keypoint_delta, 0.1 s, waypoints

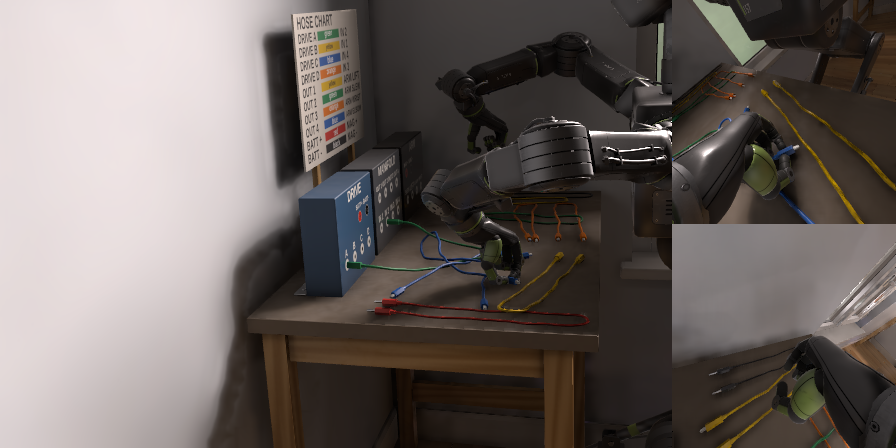R 344 379 2008, -9 97 22, 91 -1 41, 9, tips 17 30 106, 18 64 108, 6 44 74, -10 41 66, -22 39 60. L 275 504 1385, 14 98 -13, -71 0 -70, 0, tips 18 -35 106, 19 -56 107, 7 -43 64, -10 -41 57, -21 -40 52. Base. Camera 504, -2 26 97, 100 7 0

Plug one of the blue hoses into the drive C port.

R500500500497500498505500502t500499501i500500500m500500500r500500500l500500500 L499493500t502487493i503514491m500499498r500500500l500500500 B500500500
